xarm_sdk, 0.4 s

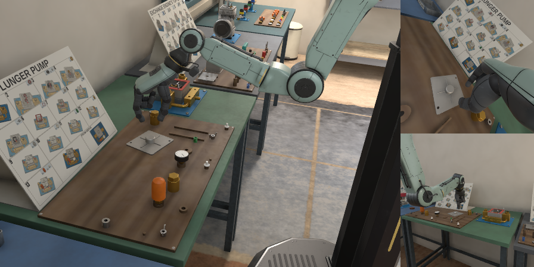R 630 -57 880, 0 -1 -100, 98 21 0, 21, tips 20 28 148, 20 84 150, 8 52 88, -13 48 79. Base. Camera 496 1088 1458, -2 -88 -48, -100 -1 6
arm.set_servo_cartesian([629.7, -56.6, 879.9, -179.8, 0.3, 102.0])
arm.set_gripper_position(154)
arm.move_thumb(19.7, 28.1, 148.1)
arm.move_index(20.2, 83.8, 149.6)
arm.move_middle(7.8, 52.3, 88.4)
arm.move_ring(-13.3, 48.4, 78.6)
base.move(0.0, 0.0, 0.0)

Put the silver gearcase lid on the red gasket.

arm.set_servo_cartesian([628.4, -21.8, 857.9, -179.9, 0.2, 103.5])
arm.set_gripper_position(161)
arm.move_thumb(19.6, 28.0, 148.2)
arm.move_index(20.2, 85.2, 150.1)
arm.move_middle(7.8, 52.9, 89.3)
arm.move_ring(-13.3, 48.4, 78.8)
base.move(0.2, 0.0, 0.0)
